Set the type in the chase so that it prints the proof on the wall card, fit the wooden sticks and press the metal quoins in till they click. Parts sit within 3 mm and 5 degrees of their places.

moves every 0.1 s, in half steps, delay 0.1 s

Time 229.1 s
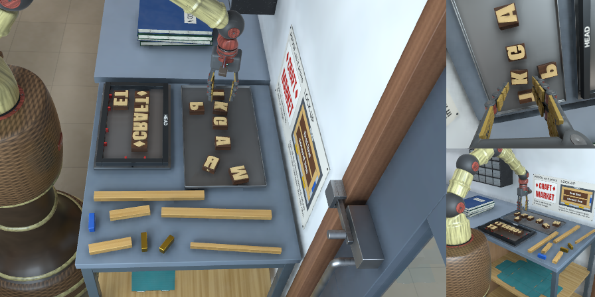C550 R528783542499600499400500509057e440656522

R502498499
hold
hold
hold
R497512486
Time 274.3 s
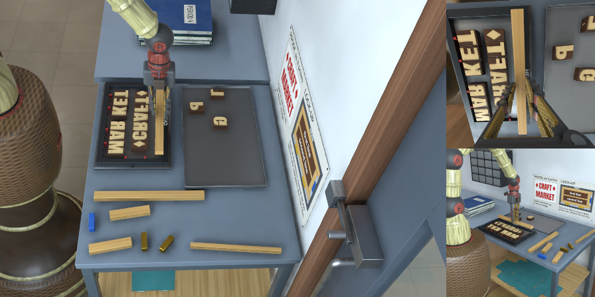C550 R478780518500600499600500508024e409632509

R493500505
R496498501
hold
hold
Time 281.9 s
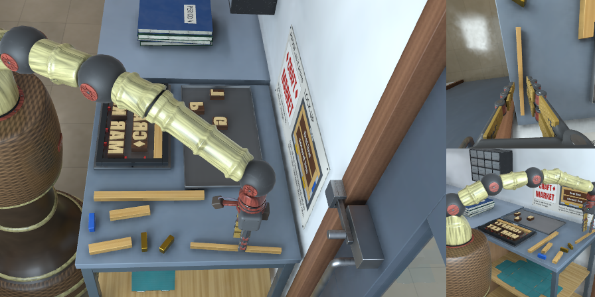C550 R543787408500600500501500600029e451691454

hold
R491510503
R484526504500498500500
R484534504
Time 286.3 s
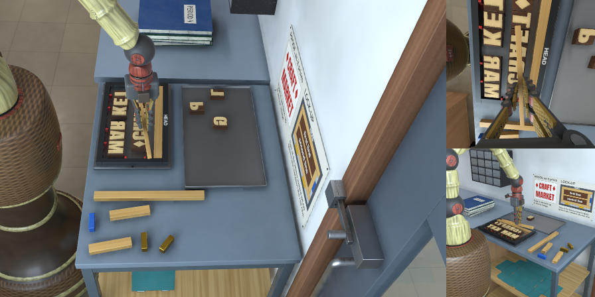C550 R467777501501600499598499520011e399627501

R446514568503518501500
R457518552503508501500
R472516534503502501500
R483508519
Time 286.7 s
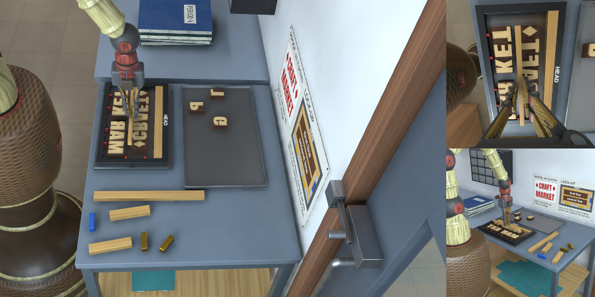C550 R455781516500600499600500508011e394626507

R493502509
R495500504
R496500501
hold
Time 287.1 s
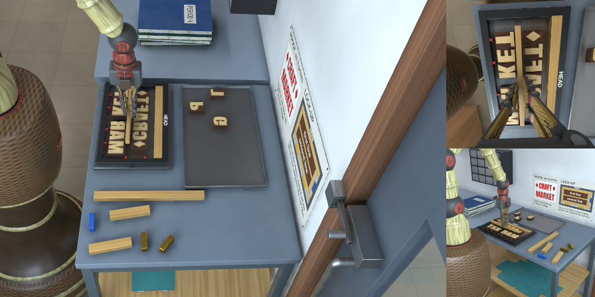C550 R454782517500600500600500508011e394626508

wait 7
R501498496
hold
R501498496
hold
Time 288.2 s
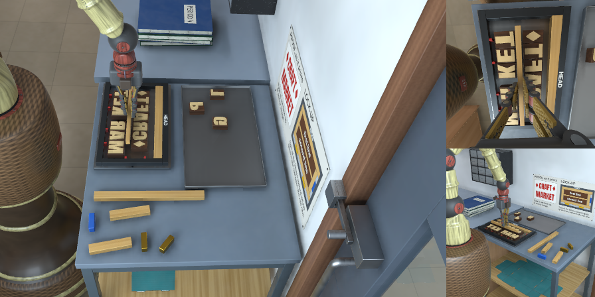C550 R455782517500600500600500508011e395626508

hold
R497510497500502500500
R499520498
R506522498
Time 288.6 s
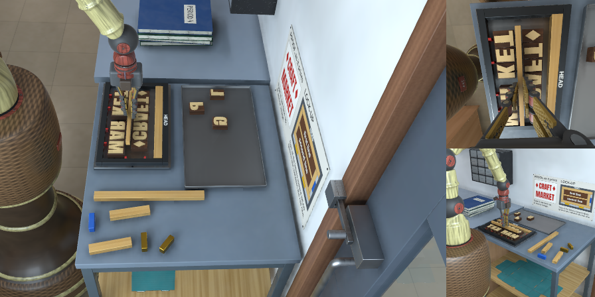C550 R455784517500600500600500508011e395627508

R515512501
R521502499
R522498501502500499500
R516496498
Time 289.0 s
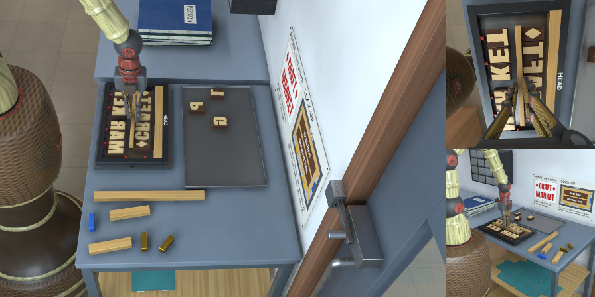C550 R458786517500600500600500508011e400629508

hold
R490496497
R476498498
R473504497
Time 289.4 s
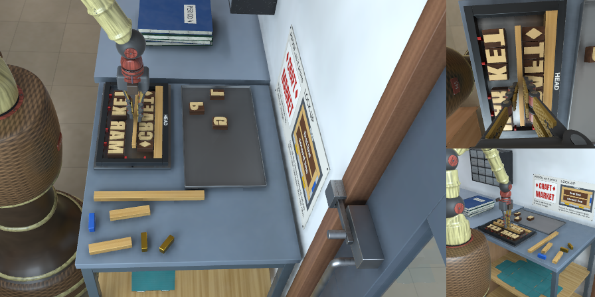C550 R459786517500600501600500507011e401630508

R480510497
R489516498
R495518498
R499512498
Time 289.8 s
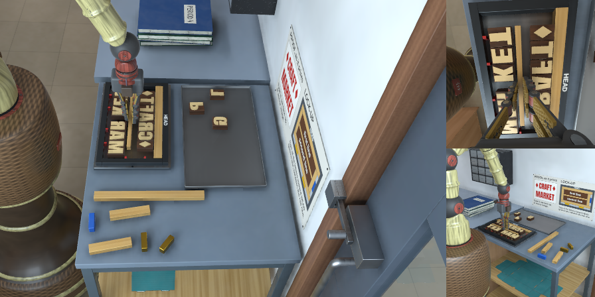C550 R455789517500600500600500507011e400630508

hold
hold
hold
R497498497500500500510
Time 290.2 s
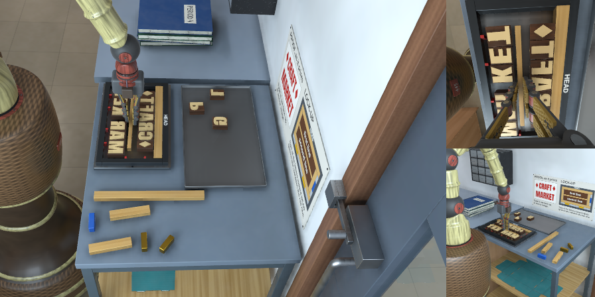C550 R456790517500600500600500507011e401631508

R497498497500500500509
hold
hold
hold
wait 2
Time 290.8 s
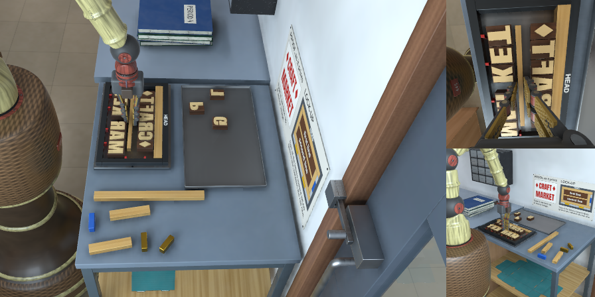C550 R455791517500600500600500507019e401631508

hold
R497486499
R497466499
R503448484500488500500
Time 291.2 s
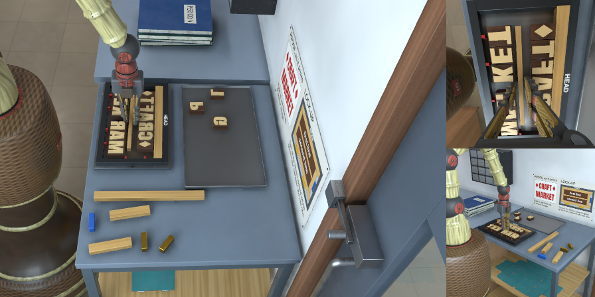C550 R455789517500600500600500507020e401631508

R510442456500468500500
R518454426500448500500
R523476405500432500500
R528494394498422501500
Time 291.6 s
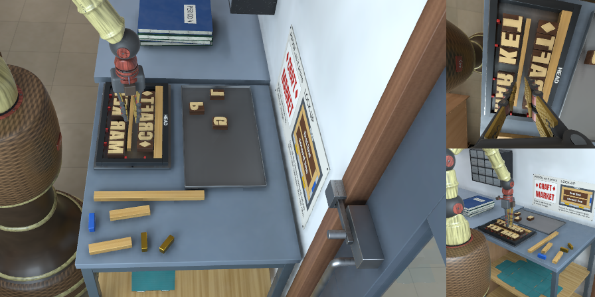C550 R458779507501600501594499533020e395626504

R527500392498418501500
R527498392498418501500
R526498391497418499500
R526498391497418499500
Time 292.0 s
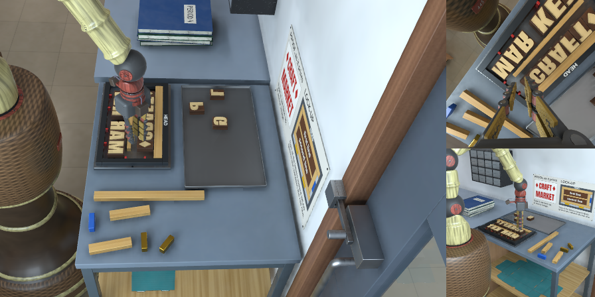C550 R465779482500600501555499583020e400628493

R526498391497418499500
R527498392497424499500
R527504397496434499500
R522510409496452499500
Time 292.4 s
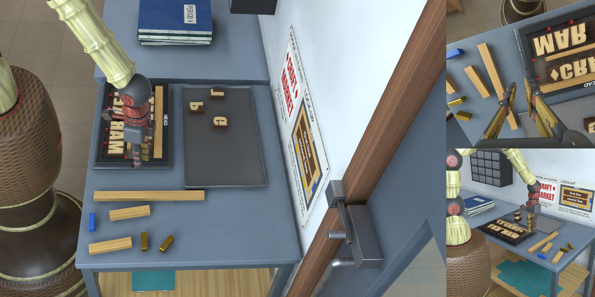C550 R470780463500600502510499599020e403630486

R518512427497472499500
R513510448497488499500
R507508468
R503504484
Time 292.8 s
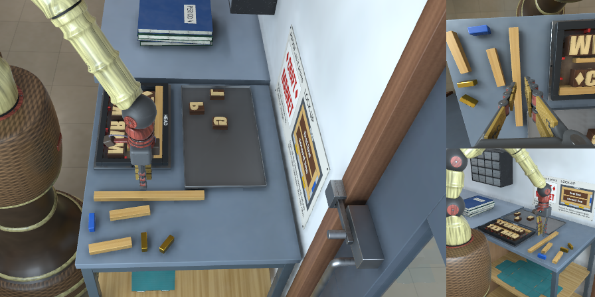C550 R474782448500600501492499600020e408634478

R500502494
R499498498
hold
hold
R498498501
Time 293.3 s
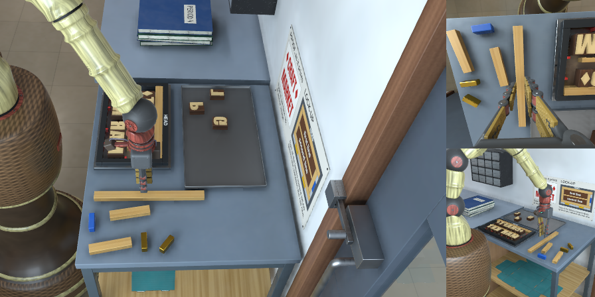C550 R474783447500600500492500600020e409635476

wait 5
R498496505
hold
hold
hold
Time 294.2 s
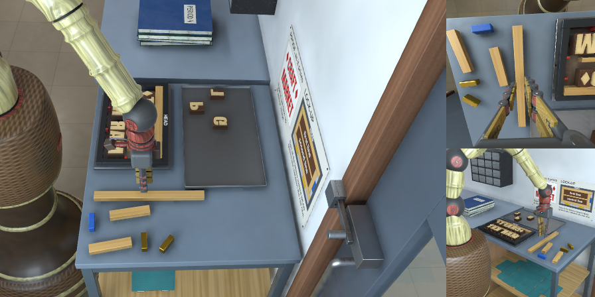C550 R474783447500600500492500600020e409635477

R499496503500500500515
hold
hold
hold
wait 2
